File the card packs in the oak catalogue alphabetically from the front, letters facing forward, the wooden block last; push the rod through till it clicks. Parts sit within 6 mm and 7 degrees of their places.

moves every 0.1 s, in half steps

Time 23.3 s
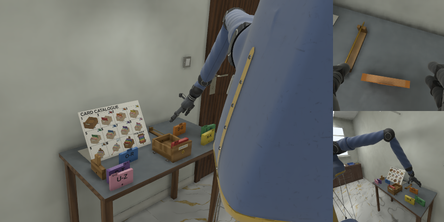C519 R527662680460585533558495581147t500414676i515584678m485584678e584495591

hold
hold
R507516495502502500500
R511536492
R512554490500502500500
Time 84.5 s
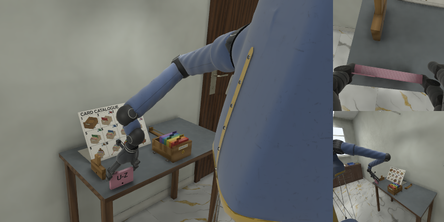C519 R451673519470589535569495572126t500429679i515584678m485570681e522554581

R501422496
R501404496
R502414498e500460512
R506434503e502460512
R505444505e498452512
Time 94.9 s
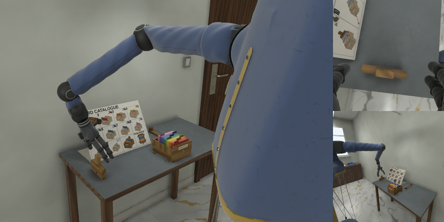C519 R419661542527593524574496432147t500415677i515585678m485584678e477519561

R495540503500502502500
R495554503500504502500
R498558502
R500552500
R502540498
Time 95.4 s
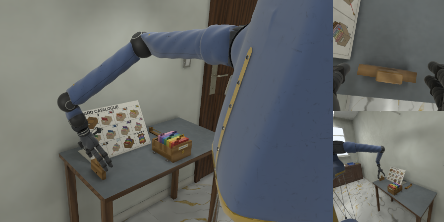C519 R418675543528593523572496431147t500415677i515585678m485584678e474528557

R502520498
hold
hold
hold
Rt500501499m500497500
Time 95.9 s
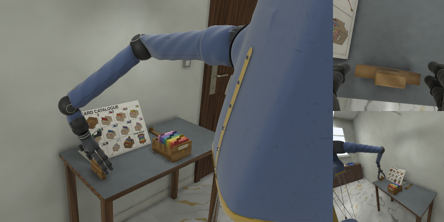C519 R418678543527594523572496431147t500415677i515585678m485583678e473530557

Rt500510503m500484504
Rt500510503m500484504
Rt500510502m500484503
Rm500484502
Rt500504500m500484502
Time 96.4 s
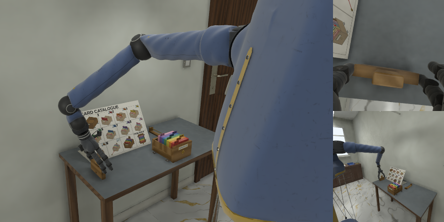C519 R418678543527594523572496431129t500425679i515585678m485567682e473530557

Rt500506500m500484501
Rt500509501m500484501
Rt500513502m500484501
Rt500519503
Rt500520503
hold
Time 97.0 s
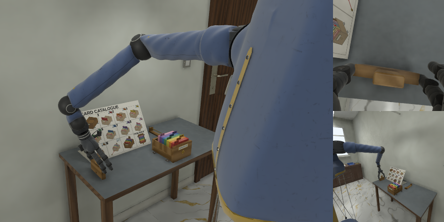C519 R418678543527594523572496431127t500426679i515585678m485567682e473530557

R502492498
R502474498e498486500
R503450496
R501420496
R504402499
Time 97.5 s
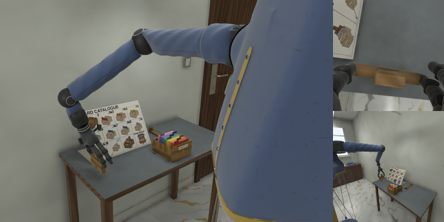C519 R418669543526594523573496431126t500428679i515585678m485569682e475524559

R508390503500496500500
R518392511500492500500
R539418533500480498500e547452534
R559450550500470498500e560466540
R569476560500464498500e574482546
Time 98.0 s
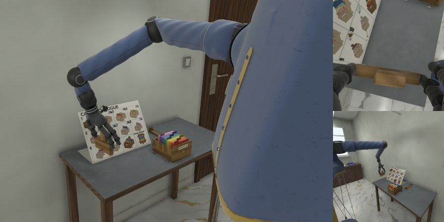C519 R427646551521594527583497445126t500428679i515585678m485569682e489510570

R571488562500464498500e581490548
R571494560500462498500
R572496558502462500500
R571494560502462500500
R573496560500464500500
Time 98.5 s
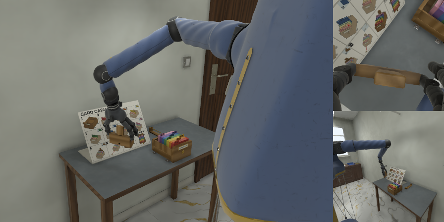C519 R444646569511594534597497477126t500428679i515585678m485569682e514509583

R571496560500464500500
R571496560500462500500e622512534
R571496560502462500500
R571494560502464500500
R573496560500464500500
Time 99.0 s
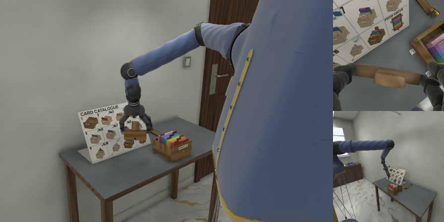C519 R462645586499594535599496511126t500428679i515585678m485569682e548514592

R571496560500462500500
R571496560502462500500e650540498
R567494560502464502500e644536489
R569494560502464502500
R573496562500464500500
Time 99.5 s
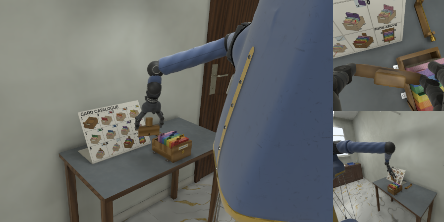C519 R480645603488594533590496544126t500428679i515585678m485569682e587524592

R571494564500462500500
R569496562502462502500e626534462
R568496558502464502500e610530461
R562496553500468502500e591524464
R550496543500474500500e563512474
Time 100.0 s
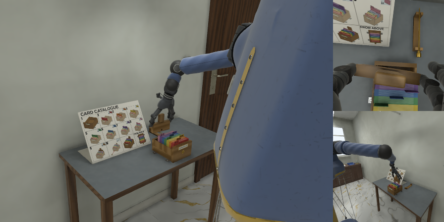C519 R496645620477594527571497570126t500428679i515585678m485569682e618531583

R536496530502480500500e542510480
R520496515e520502491
Re507504497
hold
hold
